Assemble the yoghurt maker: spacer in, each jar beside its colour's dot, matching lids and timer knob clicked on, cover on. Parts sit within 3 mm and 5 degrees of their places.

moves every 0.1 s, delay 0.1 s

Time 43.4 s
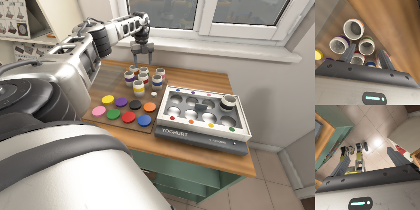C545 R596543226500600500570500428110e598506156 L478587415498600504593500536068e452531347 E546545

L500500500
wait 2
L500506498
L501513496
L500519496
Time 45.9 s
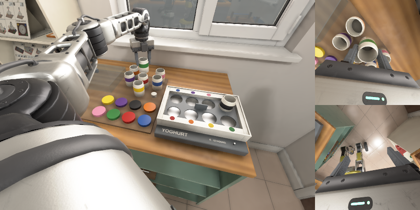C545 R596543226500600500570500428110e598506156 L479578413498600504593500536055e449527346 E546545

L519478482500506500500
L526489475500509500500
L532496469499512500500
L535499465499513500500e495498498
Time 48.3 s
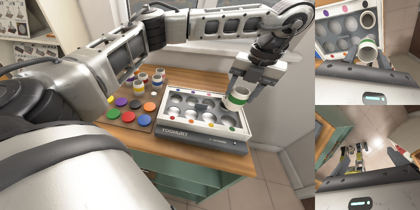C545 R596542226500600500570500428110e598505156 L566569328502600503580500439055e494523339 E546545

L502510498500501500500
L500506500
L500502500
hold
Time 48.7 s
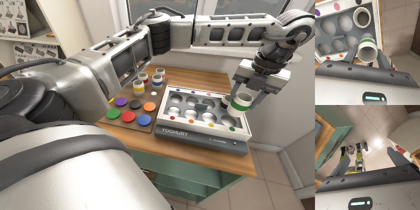C545 R596542226500600500570500428110e598506156 L568573326502600503578500437055e496525338 E546545

hold
hold
L500506500
L500513500
L499521500
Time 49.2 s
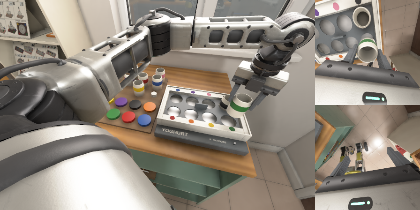C545 R596542226500600500570500428110e598506156 L568575326502600503578500437055e496525338 E546545

L499526500
L500525500
L500519500
L500517500
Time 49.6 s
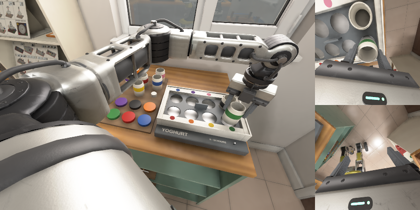C545 R596542226500600500570500428110e598506156 L568587326502600503578500438055e496531338 E546545

L500516500
L500514499
L500509500
L500504500
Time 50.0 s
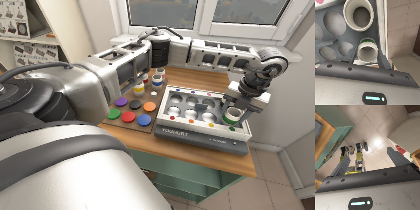C545 R596542226500600500570500428110e598506156 L568593326502600503578500437055e496534338 E546545

L500501500
hold
hold
L500501500500500500510
L500501500500500500509
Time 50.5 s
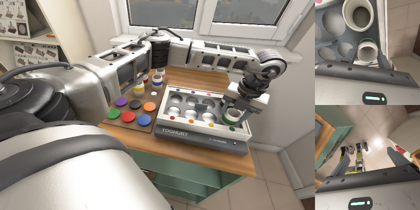C545 R596542226500600500570500428110e598506156 L568593326502600503578500438055e496534338 E546545

hold
hold
L500496500
L500489500
L500478501
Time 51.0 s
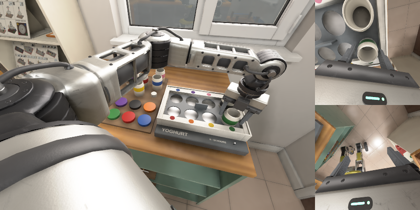C545 R596542226500600500570500428110e598506156 L568592326502600503578500438064e496534338 E546545

L499467502
L494466508
L486475518500501500500
L477487528500502500504
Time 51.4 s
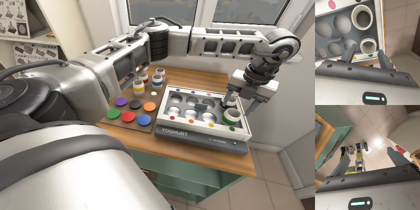C545 R596542226500600500570500428110e598506156 L566579329503600503578500437064e492527340 E546545

L471496537500502500500
L468500542499502500500
L467502543499503500500
L467502543500503500500e467497507
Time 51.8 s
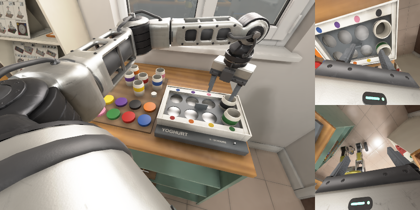C545 R596542226500600500570500428110e598506156 L553577345503600503576500435068e478528345 E546545

L467501543501502500500e471497506
L467500543500502500500
L467502543500503501500
L467503543
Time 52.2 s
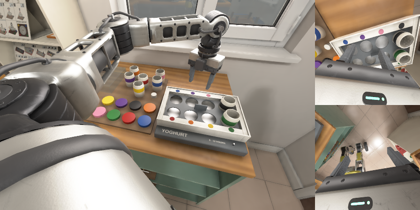C545 R596544226500600500570500428110e598506156 L538579364503600502573499432068e465529347 E546545

L468501542500502500500
L467501542500503500500
L467501543501503500500
L467501543501502500500
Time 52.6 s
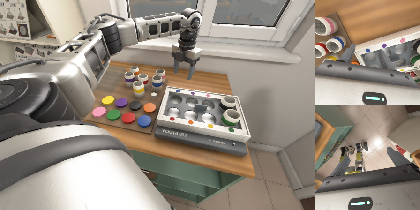C545 R596544226500600500570500428110e598506156 L525580381503600502571500429068e460529347 E546545

L467501542500502500500
L468501542500503500500
L469501541501503500500
L474506534501502500500
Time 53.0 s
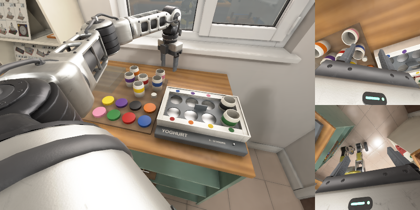C545 R596544226500600500570500428110e598506156 L509580402503600502567499426068e460529347 E546545

L482514524
L491518514
L497516506
L500510502
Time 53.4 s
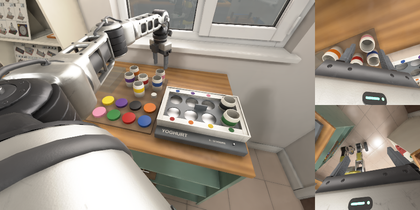C545 R596544226500600500570500428110e598506156 L502586411503600502567500425068e465532347 E546545

hold
L501501500
hold
L500500500
